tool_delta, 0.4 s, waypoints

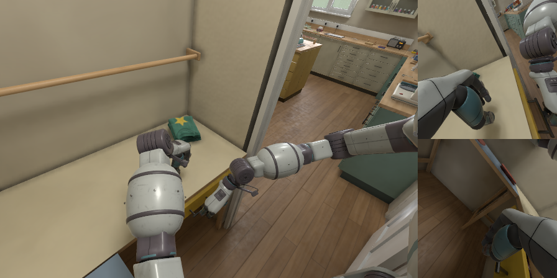R 97 817 519, -19 97 17, -69 0 -73, 0, tips 21 49 153, 30 64 154, 6 62 154. L -43 618 591, 3 100 8, -37 9 -93, 27, tips 21 -34 153, 30 -81 154, 6 -82 154. Base. Camera 1526, 7 61 79, 99 -12 0

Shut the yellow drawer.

R492500501500500501501t501502500i500498499m500500500 L500500500500500500499t500500499i500500500m500500500 B500500500
